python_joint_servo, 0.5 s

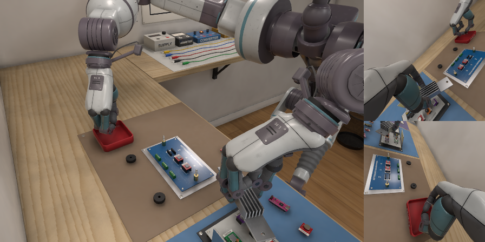R joints -19 116 54 112 100 -54 5, 697 -299 894, -14 -10 -98, 78 60 -18, 0, tips 24 41 134, 27 67 137, 9 55 79. L joints 110 52 -57 123 71 -82 33, 683 124 958, 0 1 -100, -85 53 0, 15, tips 22 -33 153, 23 -81 155, 9 -56 79. Torso joints 275. Camera 985 247 1322, -60 -56 -57, -69 72 2
right.servo_j([-0.333, 2.018, 0.937, 1.957, 1.740, -0.940, 0.093])
right.gripper.move(0.000)
right.move_thumb(0.024, 0.041, 0.134)
right.move_index(0.027, 0.067, 0.137)
right.move_middle(0.009, 0.055, 0.079)
left.servo_j([1.925, 0.902, -0.997, 2.140, 1.240, -1.430, 0.584])
left.gripper.move(0.015)
left.move_thumb(0.022, -0.033, 0.153)
left.move_index(0.023, -0.081, 0.155)
left.move_middle(0.009, -0.056, 0.079)
torso.move(0.275)

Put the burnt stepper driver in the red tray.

right.servo_j([-0.348, 2.020, 0.922, 1.963, 1.713, -0.914, 0.095])
right.move_thumb(0.025, 0.050, 0.130)
right.move_index(0.029, 0.059, 0.132)
left.gripper.move(0.000)
left.move_thumb(0.025, -0.060, 0.145)
left.move_index(0.028, -0.055, 0.146)
